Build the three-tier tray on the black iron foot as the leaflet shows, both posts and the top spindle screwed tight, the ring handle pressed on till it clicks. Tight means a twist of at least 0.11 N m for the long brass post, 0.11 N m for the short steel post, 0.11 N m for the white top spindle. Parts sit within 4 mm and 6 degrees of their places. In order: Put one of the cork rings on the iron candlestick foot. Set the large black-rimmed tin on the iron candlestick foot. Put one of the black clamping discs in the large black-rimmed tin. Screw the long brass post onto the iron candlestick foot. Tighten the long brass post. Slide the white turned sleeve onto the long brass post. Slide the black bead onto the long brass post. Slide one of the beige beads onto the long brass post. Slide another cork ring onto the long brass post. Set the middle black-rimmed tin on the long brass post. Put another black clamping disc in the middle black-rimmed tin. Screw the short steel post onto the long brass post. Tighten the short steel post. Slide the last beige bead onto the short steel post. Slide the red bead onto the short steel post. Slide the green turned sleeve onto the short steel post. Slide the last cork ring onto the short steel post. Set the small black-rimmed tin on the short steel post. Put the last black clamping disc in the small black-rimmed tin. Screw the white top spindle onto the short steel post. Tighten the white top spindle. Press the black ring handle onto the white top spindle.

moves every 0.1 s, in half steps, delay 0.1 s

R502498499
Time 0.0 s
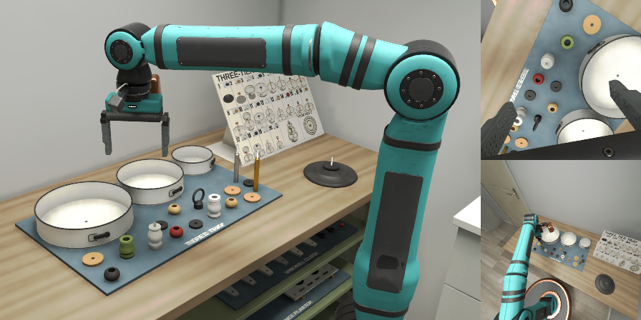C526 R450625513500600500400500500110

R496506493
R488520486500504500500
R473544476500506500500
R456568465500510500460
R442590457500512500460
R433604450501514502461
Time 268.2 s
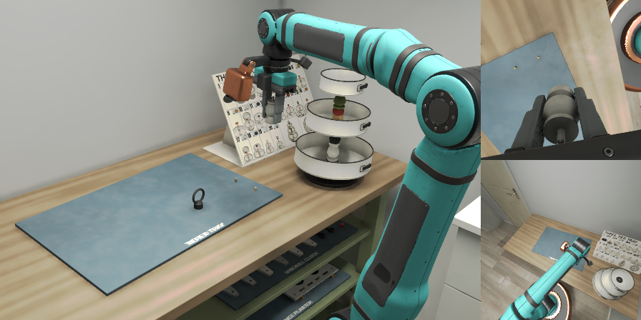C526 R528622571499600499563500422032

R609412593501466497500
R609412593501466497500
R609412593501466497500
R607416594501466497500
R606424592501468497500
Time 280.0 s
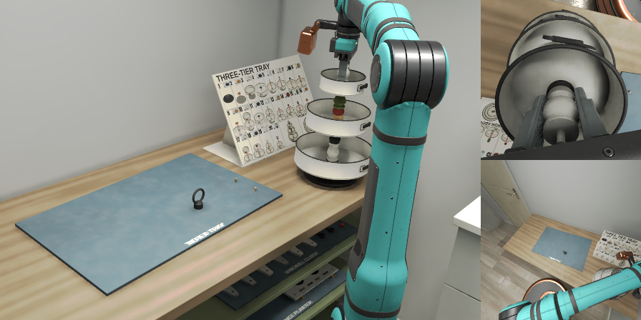C526 R578613618500600500457500410032

R502498499504660498500
R502498499504660498500
R502498499502660499500
R502498499502660499500
R502498499502660499500
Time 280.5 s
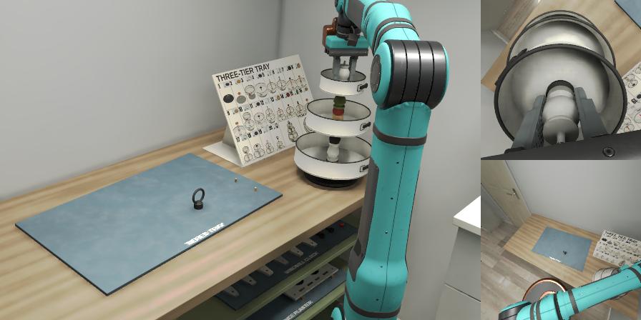C526 R578613618500600500400500492032

R502498499502660499500
R502498499502660499500
R502498499502658499500
R502498499502658499500
R502498499502658499500
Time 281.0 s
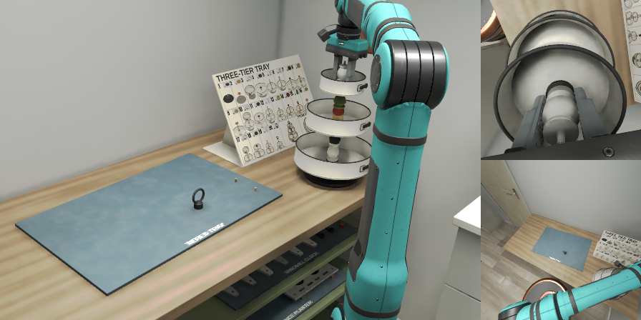C526 R578613618500600500443500582032

R502498499503660501500
R502498499503660501500
R502498499503660501500
R502498499503660501500
R502498499503660501500
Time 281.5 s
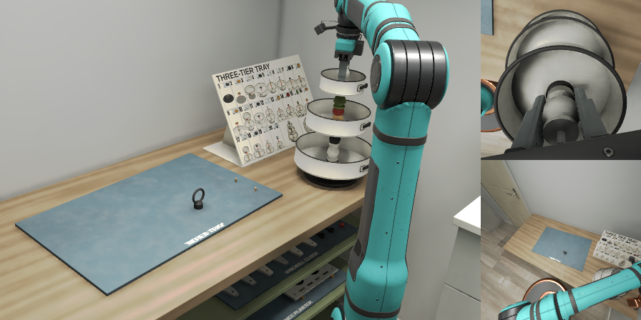C526 R578613618500600500542500591032

R502498499503652501500
R502498499502614499500
R502498499502568499500
hold
hold
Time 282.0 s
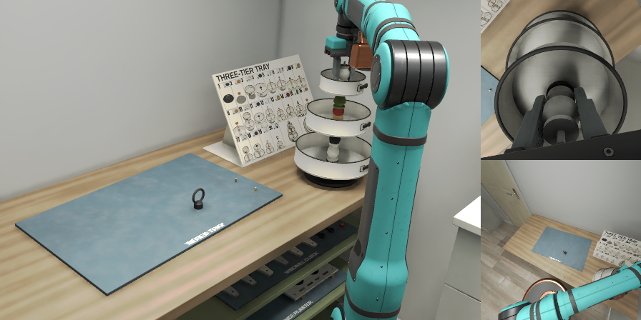C526 R578613618500600500597500526032

hold
hold
R501498497502500499510
hold
hold
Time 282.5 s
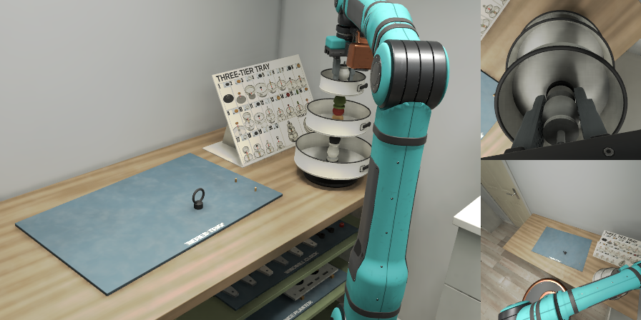C526 R578613618500600500598500521041

hold
R499496498500492500500
R500496500500456500500
R502496499500414500500
R501498497499378498500
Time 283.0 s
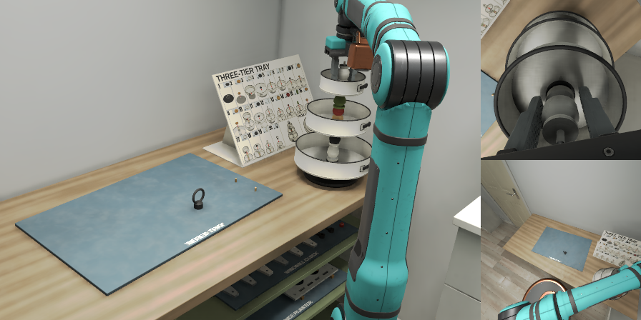C526 R578613618501600501597499525042

R501498497499360498500
R499498498499354498500
R499498498499352498500
R499498498499350498500
R501498497499350498500
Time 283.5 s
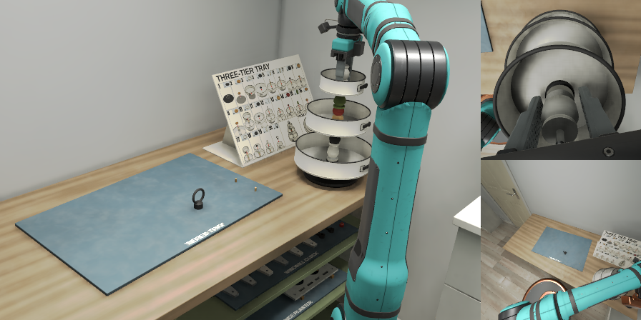C526 R578613618500600501544499590042

R501498497500350500500
R501498497500350500500
R501498497500352500500
R499498498502352499500
R499498498502352499500
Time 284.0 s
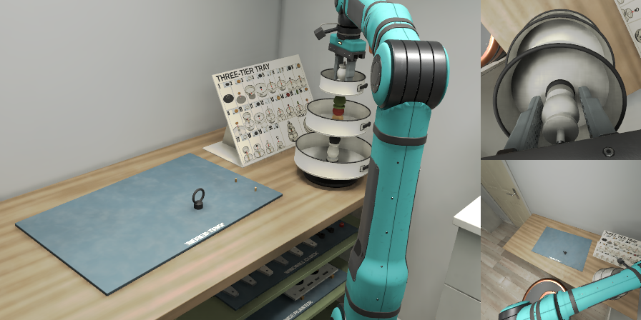C526 R578613618500600500450500587042

R499498498500350500500
R501498497499350498500
R501498497499350498500
R501498497500352500500
R501496497500352500500
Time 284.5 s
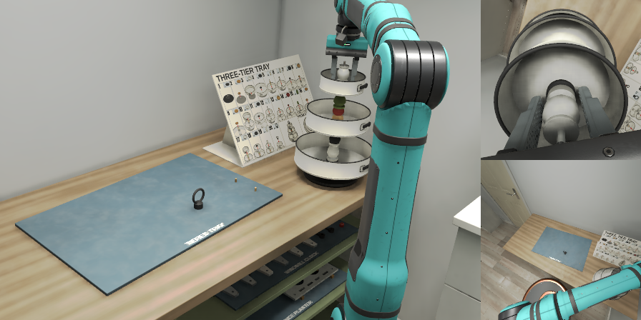C526 R578613618501600501400501507042

R501496497500352500500
R499498498499350498500
R499498498499350498500
R499498498499350498500
R502498499499352498500
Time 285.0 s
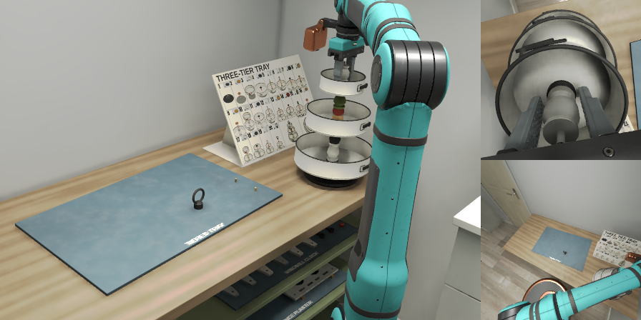C526 R578613618501600501438501422042

R501498497497352499500
R501498497497352499500
R499498498497350499500
R500498500499350498500
R499498498499350498500
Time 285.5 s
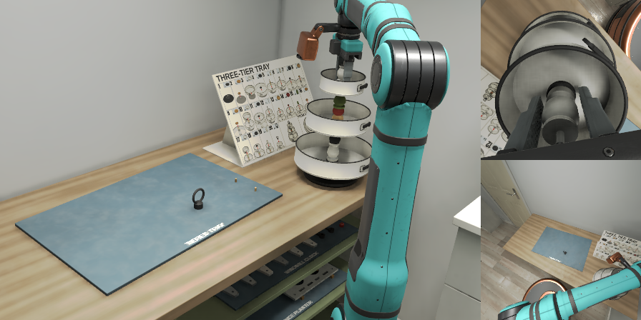C526 R578613618501600501530501405042

R501498497499352498500
R501498497499358498500
R501496497499394498500
hold
hold
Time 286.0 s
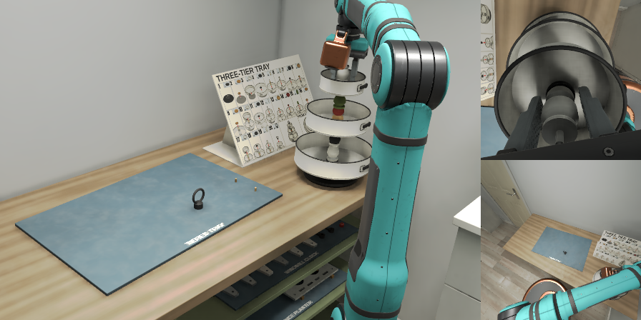C526 R578613618501600501595500467042

R499498498500492500500
hold
R499498498500500500460
R501498497500500500460
R501498497500500500467
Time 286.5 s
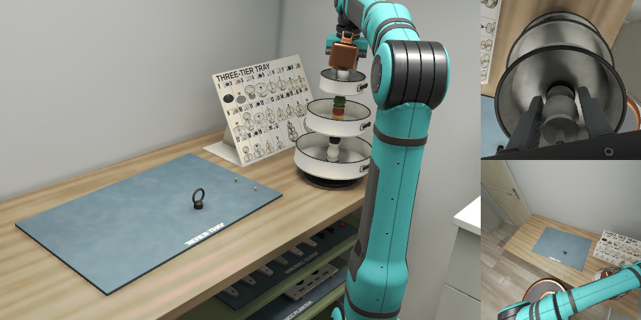C526 R578613618501600501598500479033

hold
R501498497500508500500
R501498497500546500500
R501498497501592502500
R502498499501630502500
R502498499501650502500
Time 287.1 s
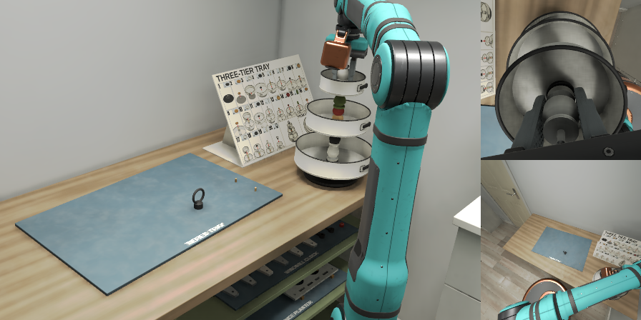C526 R578613618501600501589500455032

R502498499501656502500
R501498497502658504500
R501498497504660503500
R502498499504660503500
R502498499504660503500
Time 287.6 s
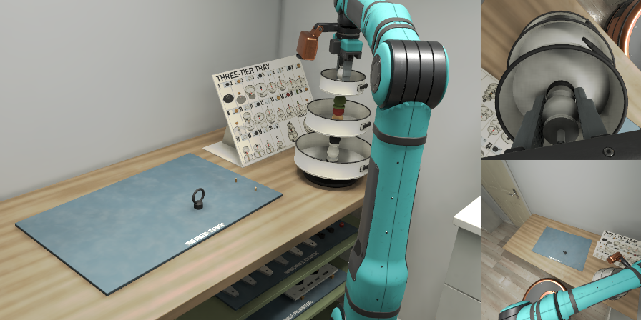C526 R578613618501600500509500400032

R502498499503660501500
R502498499504660500500
R502498499504660500500
R502498499504660500500
R502498499504660498500
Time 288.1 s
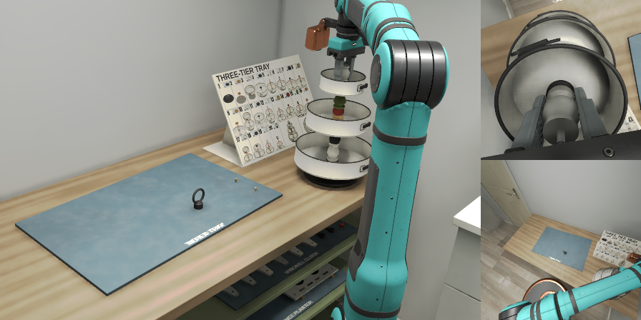C526 R578613618500600500418500442032

R502498499502660499500
R502498499502660499500
R501498497502660499500
R501498497502660499500
R501498497502660499500
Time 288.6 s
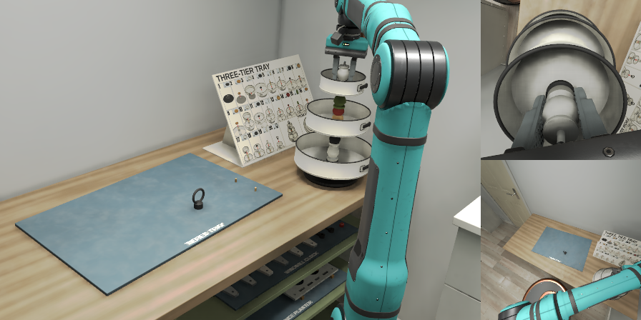C526 R578613618500600501409500542032

R502498499503660501500
R502498499503660501500
R502498499501660502500
R502498499501660502500
R502498499503660501500
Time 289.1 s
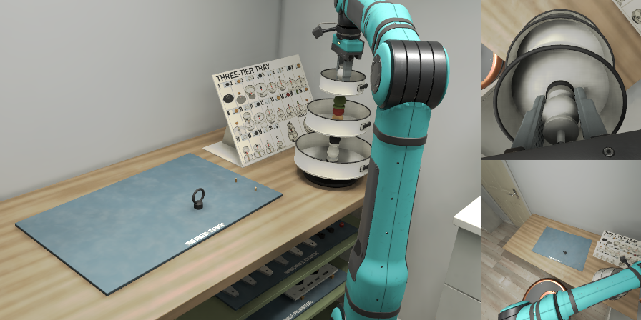C526 R578613618501600500490500600032

R502498499503660501500
R502498499503660501500
R502498499503660501500
R502498499503652501500
R502498499503614501500
